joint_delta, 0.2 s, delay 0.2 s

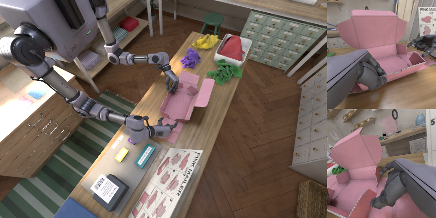R joints 11 1 88 51 -56 12, 567 -107 865, 5 84 -54, 100 -6 0, 50, tips 15 2 124, 24 91 125, 5 44 74, -11 40 66, -27 38 60. L joints 2 -6 105 30 -66 1, 499 109 860, 1 -58 -81, -99 9 -8, 0, tips 15 -36 124, 21 -48 125, 5 -51 124, -11 -50 121, -29 -50 109. Torso joints 498. Base. Camera 680 -464 1669, -19 46 -87, 94 35 -2

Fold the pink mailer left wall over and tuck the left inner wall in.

R518540498654512523501t500499500i500500500m500500500r500500500l500500500 L500500500499500500500t502482494i499506497m500502499r500502499l499501500 B500500500
